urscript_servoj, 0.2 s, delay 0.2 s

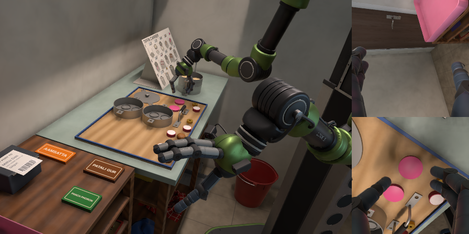R joints 66 7 85 39 -81 105, 323 -608 79, 0 0 -100, -99 -12 0, 60, tips 0 -39 146, 12 38 147, -12 38 147. L joints 11 -6 129 0 -92 0, 565 317 324, 92 19 -34, -33 -6 -94, 126, tips 0 75 145, 12 -74 147, -12 -74 147. Torso joints 749. Base. Camera 672 670 663, -22 -84 -49, -97 19 12
servoj([1.1604, 0.1296, 1.4911, 0.6733, -1.4207, 1.8273]) # right
rq_move(133) # right
set_thumb([0.000, -0.039, 0.146]) # right
set_index([0.012, 0.038, 0.147]) # right
set_middle([-0.012, 0.038, 0.147]) # right
servoj([0.1959, -0.1064, 2.2462, -0.0021, -1.6095, -0.0002]) # left
rq_move(0) # left
set_thumb([0.000, 0.075, 0.145]) # left
set_index([0.012, -0.074, 0.147]) # left
set_middle([-0.012, -0.074, 0.147]) # left
set_torso([0.749])
set_base([0.000, 0.000, 0.0000])

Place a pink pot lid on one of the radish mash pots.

servoj([1.1522, 0.1234, 1.4738, 0.6710, -1.3988, 1.8247]) # right
rq_move(132) # right
set_index([0.012, 0.039, 0.147]) # right
set_middle([-0.012, 0.039, 0.147]) # right
set_base([0.000, 0.000, 0.0002])
